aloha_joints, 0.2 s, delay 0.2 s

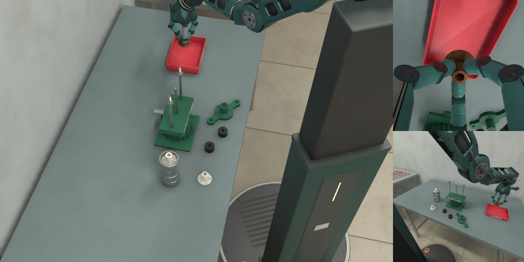R joints -24 35 49 24 -50 142, 560 253 119, 0 0 -100, -61 -80 0, 14, tips 0 -13 152, 13 8 151, -15 8 151. Torso joints 801. Base. Camera -780 574 1363, 59 -16 -79, -26 -96 0
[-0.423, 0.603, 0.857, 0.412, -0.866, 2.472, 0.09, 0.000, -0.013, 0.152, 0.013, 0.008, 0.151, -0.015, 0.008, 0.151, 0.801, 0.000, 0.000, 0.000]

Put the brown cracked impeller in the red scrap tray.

[-0.423, 0.598, 0.883, 0.406, -0.883, 2.482, 0.00, 0.000, -0.005, 0.148, 0.003, 0.000, 0.145, -0.005, -0.002, 0.145, 0.764, 0.000, 0.000, 0.000]
